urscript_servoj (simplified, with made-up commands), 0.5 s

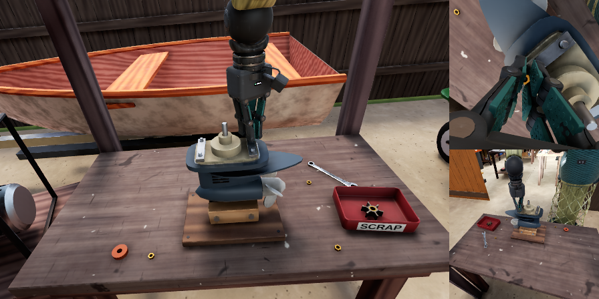R joints 135 20 13 104 -39 -38 163, 739 -268 260, 0 0 -100, -69 72 0, 8. Torso joints 703. Base. Camera 236 -330 553, 80 20 -56, 20 -98 -7
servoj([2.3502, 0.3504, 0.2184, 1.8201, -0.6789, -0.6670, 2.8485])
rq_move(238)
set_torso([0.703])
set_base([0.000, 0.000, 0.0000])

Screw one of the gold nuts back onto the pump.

servoj([2.3483, 0.3538, 0.2203, 1.8208, -0.6827, -0.6665, 2.8364])
rq_move(212)
set_base([0.000, 0.000, 0.0001])
